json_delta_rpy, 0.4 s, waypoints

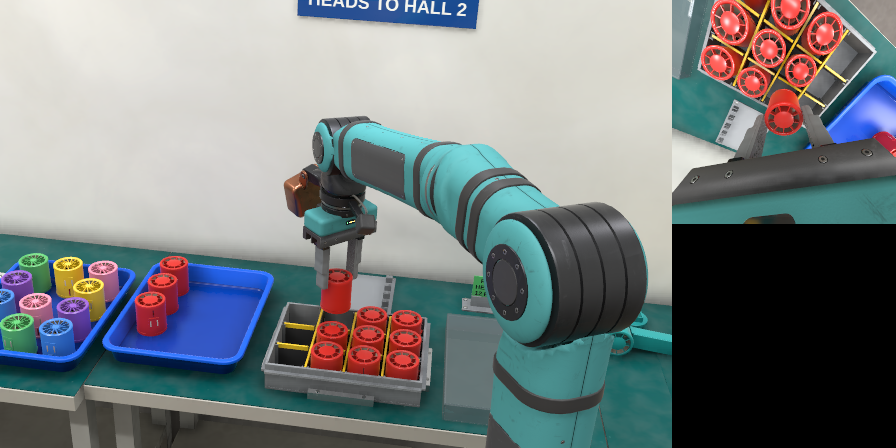R 611 94 127, 0 1 -100, -44 90 1, 49. Camera -534 341 806, 87 -18 -45, -18 -98 4

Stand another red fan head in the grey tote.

{"arm": {"position": {"x": 0.6, "y": -4.2, "z": -3.5}, "rotation": {"roll": -0.6, "pitch": 0.0, "yaw": 0.0}, "grip": 0.39}}
